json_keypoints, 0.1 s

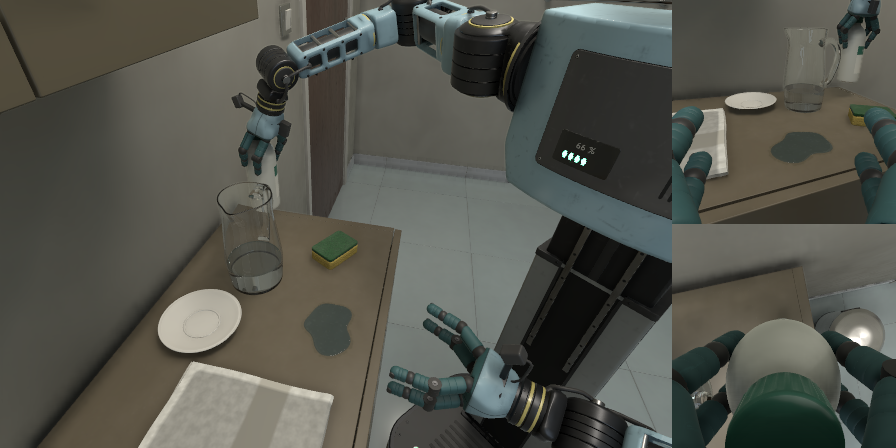R 275 -630 180, 14 -27 -95, -88 -48 1, 48, tips 20 -32 130, 19 31 131, -19 34 131, -19 -35 131. L 313 -82 118, 35 -94 0, -94 -35 1, 110, tips 19 63 131, 19 -63 131, -19 -63 131, -19 63 131. Camera 606 106 582, -48 -64 -60, -80 59 1
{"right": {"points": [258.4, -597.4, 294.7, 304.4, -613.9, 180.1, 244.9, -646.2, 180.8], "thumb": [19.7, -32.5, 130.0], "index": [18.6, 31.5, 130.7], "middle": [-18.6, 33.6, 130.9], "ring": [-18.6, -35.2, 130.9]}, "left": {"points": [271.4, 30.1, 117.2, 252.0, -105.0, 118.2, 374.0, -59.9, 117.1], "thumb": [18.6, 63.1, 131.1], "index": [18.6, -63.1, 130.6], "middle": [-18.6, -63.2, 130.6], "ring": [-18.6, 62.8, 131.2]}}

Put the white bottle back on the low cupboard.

{"right": {"points": [263.0, -606.4, 248.1, 303.9, -627.9, 134.3, 257.5, -652.4, 134.3], "thumb": [18.9, -2.2, 119.2], "index": [20.6, -13.6, 108.7], "middle": [-16.6, -14.4, 107.9], "ring": [-16.6, 13.8, 108.9]}, "left": {"points": [271.3, 30.3, 117.1, 251.8, -104.8, 118.4, 373.8, -59.8, 117.2], "thumb": [18.6, 63.4, 130.9], "index": [18.6, -62.8, 130.7], "middle": [-18.6, -62.9, 130.8], "ring": [-18.6, 63.7, 130.6]}}
